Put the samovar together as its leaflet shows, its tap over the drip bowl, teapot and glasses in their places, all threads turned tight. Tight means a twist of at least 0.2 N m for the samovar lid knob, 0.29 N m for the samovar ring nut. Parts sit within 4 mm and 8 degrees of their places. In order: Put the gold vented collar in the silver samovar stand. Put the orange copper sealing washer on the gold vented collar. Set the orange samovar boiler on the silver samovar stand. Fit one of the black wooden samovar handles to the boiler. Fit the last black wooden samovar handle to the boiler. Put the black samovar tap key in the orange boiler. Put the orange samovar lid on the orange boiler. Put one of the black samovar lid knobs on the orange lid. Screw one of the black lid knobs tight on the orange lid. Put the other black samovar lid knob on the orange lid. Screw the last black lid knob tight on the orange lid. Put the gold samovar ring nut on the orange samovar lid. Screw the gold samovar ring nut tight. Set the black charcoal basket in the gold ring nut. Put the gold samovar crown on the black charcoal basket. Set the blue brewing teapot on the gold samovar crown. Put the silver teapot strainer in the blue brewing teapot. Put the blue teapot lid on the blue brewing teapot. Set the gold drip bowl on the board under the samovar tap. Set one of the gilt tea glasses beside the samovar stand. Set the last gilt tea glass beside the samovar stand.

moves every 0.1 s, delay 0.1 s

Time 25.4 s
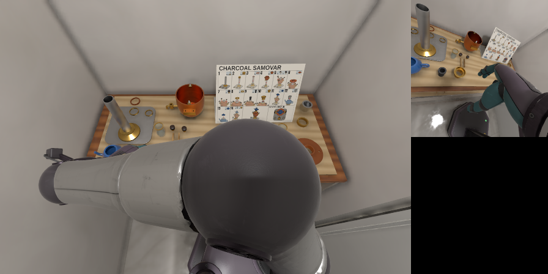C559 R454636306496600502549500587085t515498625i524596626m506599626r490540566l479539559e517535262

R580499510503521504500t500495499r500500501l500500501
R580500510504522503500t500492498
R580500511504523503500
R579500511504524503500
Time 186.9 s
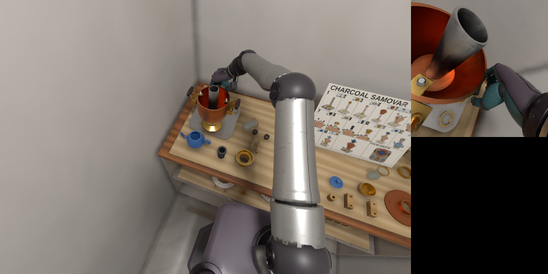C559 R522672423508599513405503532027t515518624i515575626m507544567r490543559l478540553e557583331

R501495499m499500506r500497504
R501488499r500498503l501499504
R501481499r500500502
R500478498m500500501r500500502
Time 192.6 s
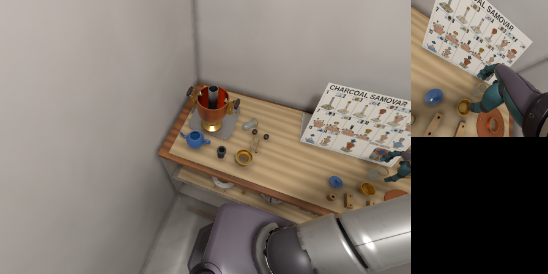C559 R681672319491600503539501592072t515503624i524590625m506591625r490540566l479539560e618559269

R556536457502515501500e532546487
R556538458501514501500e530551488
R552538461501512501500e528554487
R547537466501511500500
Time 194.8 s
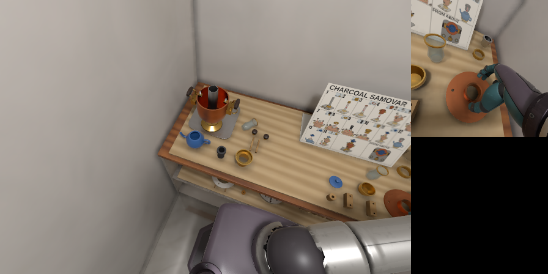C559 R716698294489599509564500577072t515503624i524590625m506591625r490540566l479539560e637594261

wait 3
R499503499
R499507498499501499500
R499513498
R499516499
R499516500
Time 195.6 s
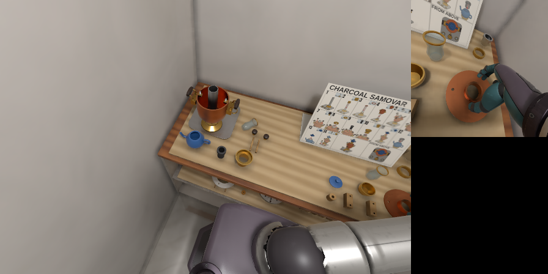C559 R716701294490599509565500576072t515503624i524590625m506591625r490540566l479539560e637595261

R499513499
R500507499
hold
hold
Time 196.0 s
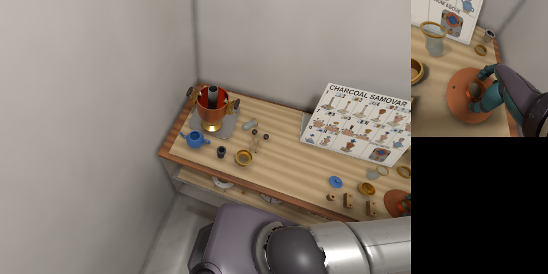C559 R716706294490599508565500576072t515503624i524590625m506591625r490540566l479539560e638599261

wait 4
Rt500506500i500495500m500495500
hold
Rt500506500m500495500
Rt500505500i500495500m500495500
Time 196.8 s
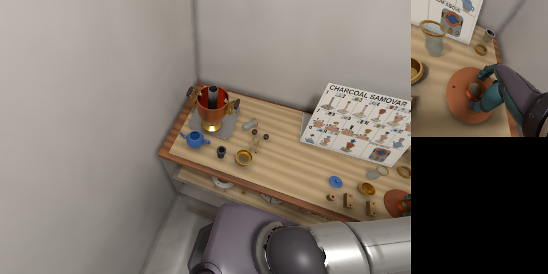C559 R716706294490599508565500576064t515507624i524586625m506587625r490540566l479539560e638600261

Rt500505500i500495500m500495500
Ri500495500m500495500
Rt500504500i500495500m500495500
Rt500504500i500495500m500495500
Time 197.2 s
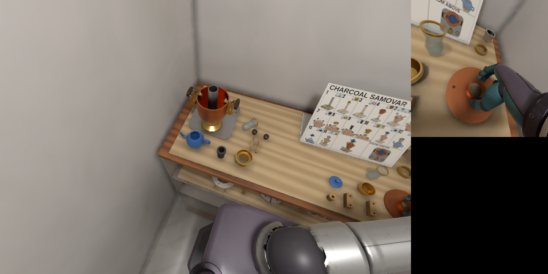C559 R716706294490599508565500576053t515513624i524581625m506582625r490540566l479539560e638600261

Rt500499500i500499500m500495500
Rt500504500i500498500m500498500
Rt501516498i499492499m500494498r500501498l500500498
Rt502527495i499487498m500489497r500500497l501500497
R498497500t502529493i498485497m500487496
R498492500t502530493i498484497m500486496r500500497l501501497
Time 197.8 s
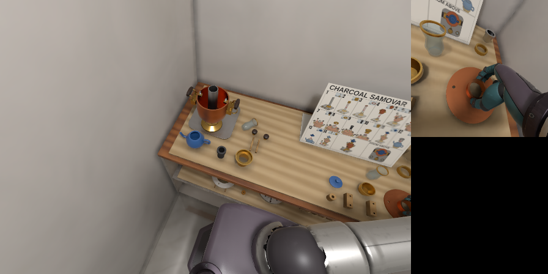C559 R716706294490599508565500576048t515515624i524579625m506578625r490540564l479539558e638600261

R499487500m500485496r500500497
R499484500l500500498
R499486499t503529493r500500497l500500498
R499490499
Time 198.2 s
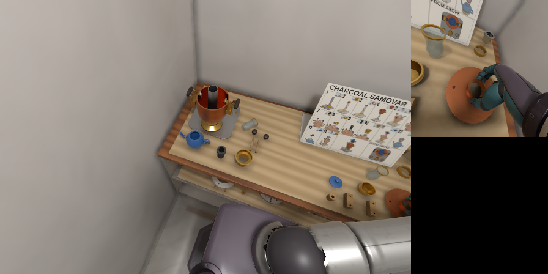C559 R716703294490599508565500576047t514516624i524578625m506578625r490540561l479540555e637597261

R499494499r500501497l500501498
hold
hold
Rr499501498l500501498
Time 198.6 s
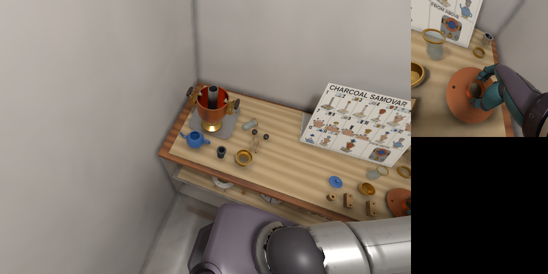C559 R716701294490599508565500576047t514516624i524578625m506578625r490541558l479540553e637595261

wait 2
R497489500r500502499
R494478502
R488463506
R481453510e485455508
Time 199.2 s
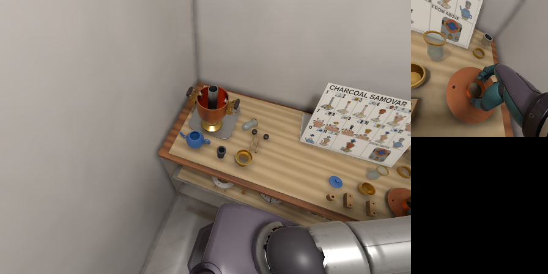C559 R715699294490599508565500576047t514516624i524578625m506578625r490543556l478541551e636593261

R472448515e478446511
R465447519e473444512
R458449524e469444512
R454453526e466447511
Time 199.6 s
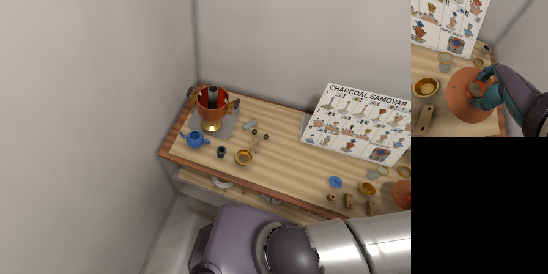C559 R708683298490599508565500576047t514516624i524578625m506577625r490543556l478541551e630576264

R450457529500499501500e464451511
R448461530e462455511
R447463531e461458510
R446466532e459461510
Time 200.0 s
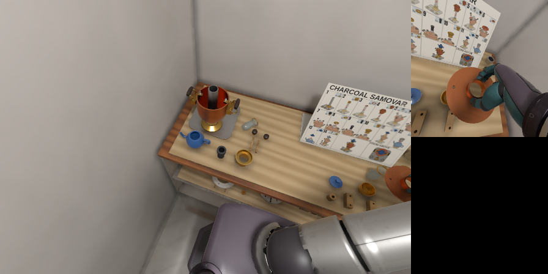C559 R692668307490599508565500576047t514516624i524578625m506577625r490543556l478541551e618558267

R445468532e458464509
R444470532e457468508
R443471532500499500500e456470507
R443472532
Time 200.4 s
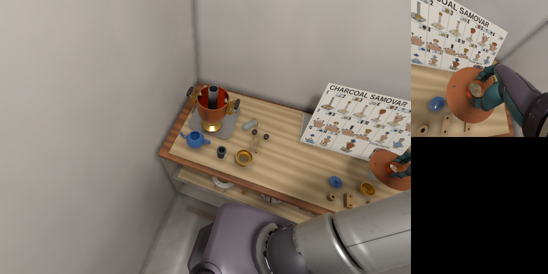C559 R674658318490599509564500576047t514516624i524578625m506577625r490543556l478541551e604546270

R443472532
R442473532
R442474532
R442474531
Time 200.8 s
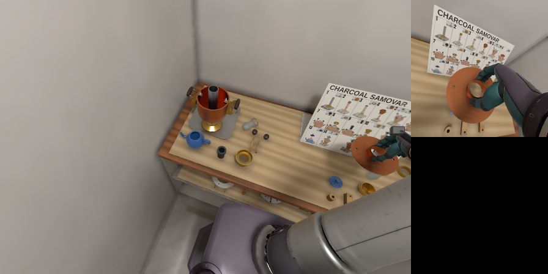C559 R655648329490599508564500577047t514516624i524578625m506577625r490543556l478541551e589537271

R442474530t504529493m499486497
R441475530
R440476529
R440477529
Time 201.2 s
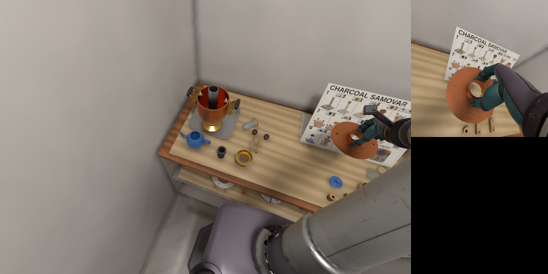C559 R635640339490599508564500577047t515516624i523578625m505577625r490543556l478541551e573531270

R440478528500499501500
R439480528
R439483528
R438485529
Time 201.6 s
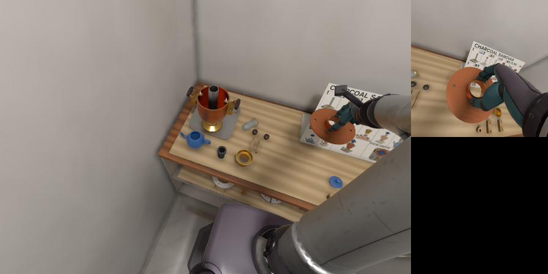C559 R615633349490599508563500577047t516515624i523578625m505577625r490543556l478541551e560528268

R437488529
R436490529
R436493529t501530493m501487496
R436495529e469504509
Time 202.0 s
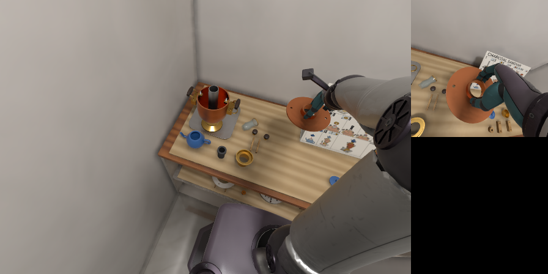C559 R594629359489599508563501578047t516515624i523578625m505577625r490543556l478541551e551528267

R436497530
R436499530501499500500
R437501530
R438502530
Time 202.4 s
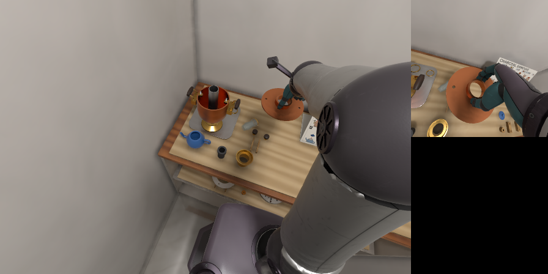C559 R573628369489599508563501578047t515516624i524578625m506577625r490543556l478541551e540530270

R438503530
R438504530
R438505530
R438506530
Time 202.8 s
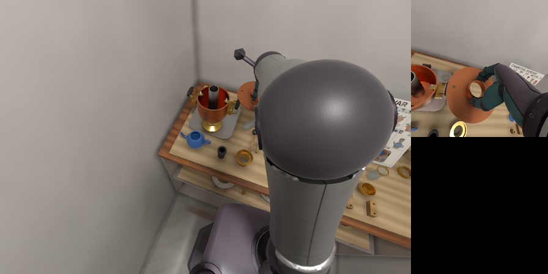C559 R552630379489599508563500578047t514516624i524578625m506577625r490543556l478541551e528534276

R438508530
R439510530
R443511527
R450512524
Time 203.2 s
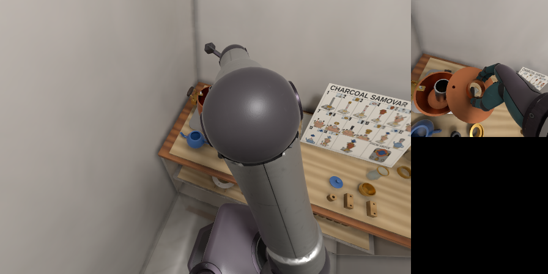C559 R531633389489599508563500578047t514516624i524578625m506577625r490543556l478541551e517541283

R461512519
R472512513
R484508507
hold
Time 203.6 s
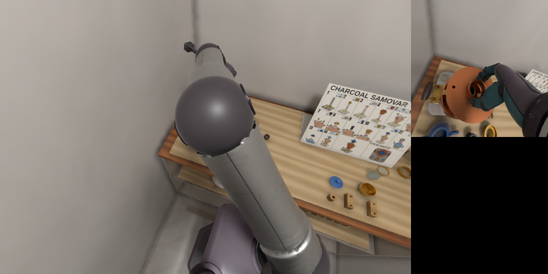C559 R516637397489599508563500578047t514516624i524578625m506577625r490543556l478541551e509549288

hold
hold
R501499499
hold
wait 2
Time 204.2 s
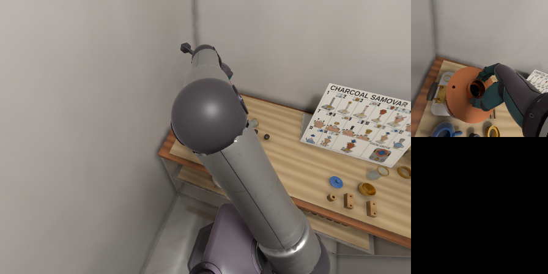C559 R514638398489599508563500578047t514516624i524578625m506577625r490543556l478541551e508550289

hold
hold
R501498498
R502498497
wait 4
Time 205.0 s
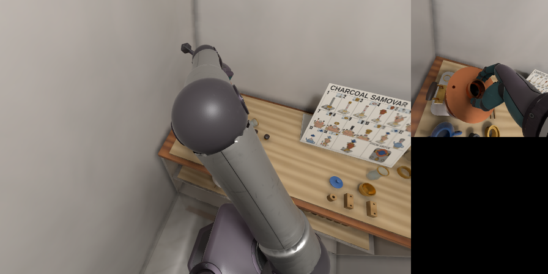C559 R514638397489599508563500578047t514516624i524578625m506577625r490543556l478541551e508550289

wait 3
R500501499499500499500
R500504500t504530493
R500506500
R500507500
R500508499
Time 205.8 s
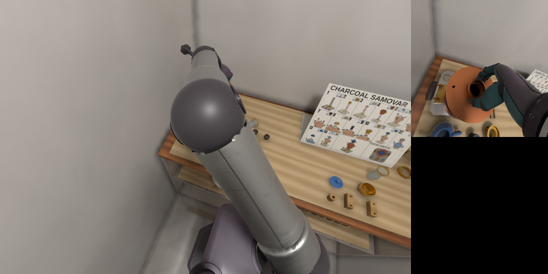C559 R514640398490599507563500578047t515515624i524578625m506577625r490543556l478541551e507551290

R500510498
R501513498
R501515498
R501515499
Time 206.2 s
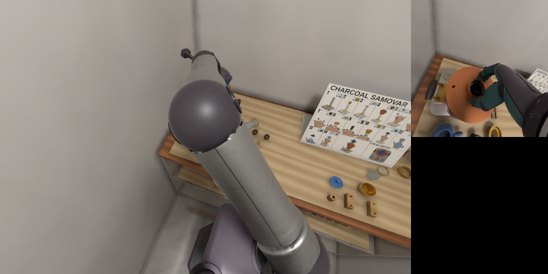C559 R514644398490599507563500578047t516515624i524578625m506577625r490543556l478541551e506553291

R501512499
R500506499
hold
Rt502530492i499484497
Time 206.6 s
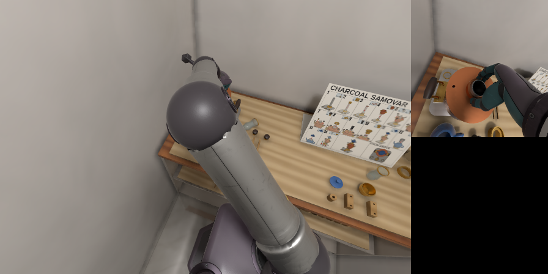C559 R514648398490599507563500578047t516515624i524578625m506577625r490543556l478541551e505555292

hold
hold
hold
hold
R501501498499499499500
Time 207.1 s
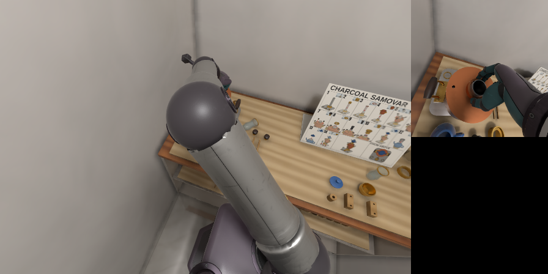C559 R514648398490599507563500578047t515516624i524578625m506577625r490543556l478541551e505555292

R501503497
R501505497
R501505498
R501506498
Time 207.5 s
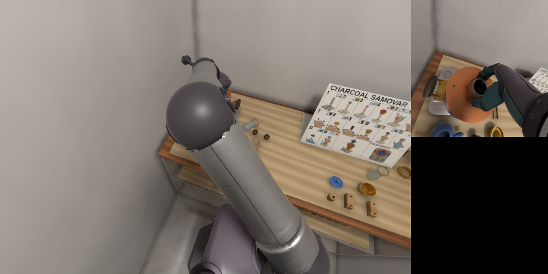C559 R514650397491599506562501579047t515516624i524578625m506577625r490543556l478541551e505555293

R501507499
R501507499
R501507499
hold
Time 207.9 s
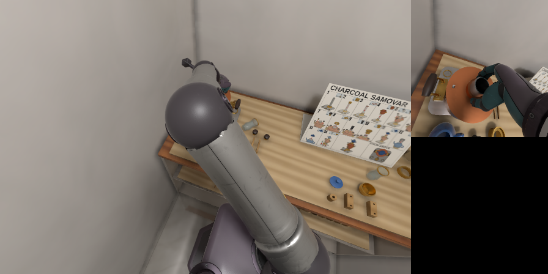C559 R514653397491599506562501579047t515516624i524578625m506577625r490543556l478541551e504556294

hold
hold
R500500498
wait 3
Rt501515497i499492499m500493498
Rt500499500i500499500m500499500
Rt500498500i500502500m500502500
Rt500496500i500504500m500504500
